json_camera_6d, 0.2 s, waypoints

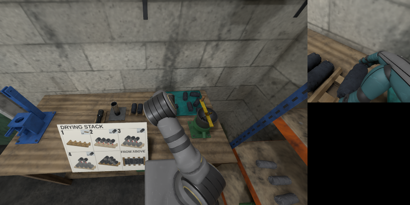R -13 9 873, -46 58 67, -2 -77 64, 81, tips 14 -4 104, 20 93 103, 3 86 105. Base. Head -3 50. Camera 761, 0 -64 -77
{"arm": {"position": [-0.013, 0.009, 0.873], "rotation": [-0.886, -0.284, -0.367, -0.020, -0.766, 0.643], "gripper": 0.081, "thumb": [0.014, -0.004, 0.104], "index": [0.020, 0.093, 0.103], "middle": [0.003, 0.086, 0.105]}, "base": [0.000, 0.000, 0.000], "head": [-0.051, 0.872]}

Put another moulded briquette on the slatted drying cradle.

{"arm": {"position": [-0.043, 0.026, 0.885], "rotation": [-0.788, -0.389, -0.477, -0.012, -0.765, 0.644], "gripper": 0.066, "thumb": [0.012, 0.008, 0.103], "index": [0.019, 0.088, 0.105], "middle": [0.003, 0.068, 0.104]}, "base": [0.001, 0.000, 0.001], "head": [-0.050, 0.871]}
